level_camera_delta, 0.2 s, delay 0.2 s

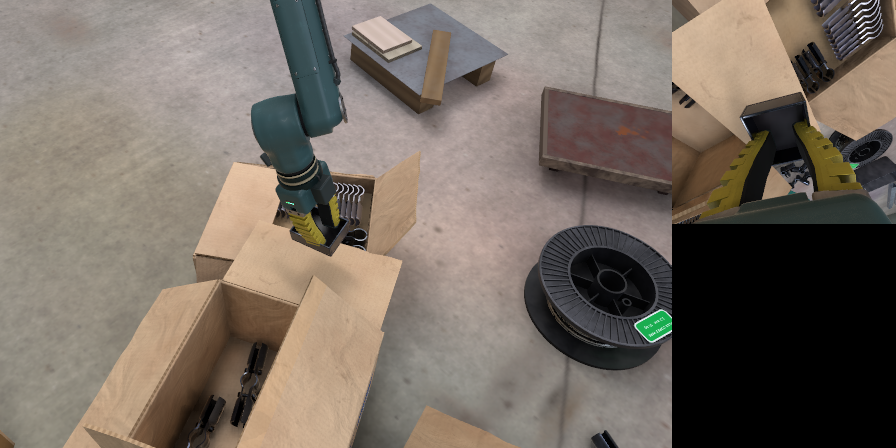R 21 742 602, 31 95 -5, 50 -12 86, 24. Base. Camera 1030, 4 77 64, 100 -6 0

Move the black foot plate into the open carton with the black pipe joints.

R500500500500500500524 B517500500
